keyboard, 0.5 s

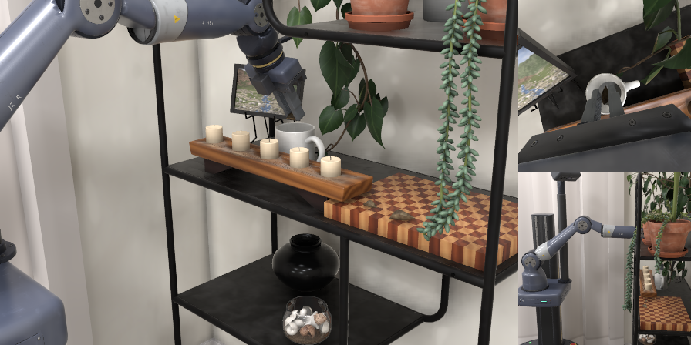R 60 311 1304, 38 87 31, 65 -1 -76, 15. Camera 438, -1 32 95, 100 3 0

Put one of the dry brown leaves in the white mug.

> d4 f23 w4 k2 j2 x2
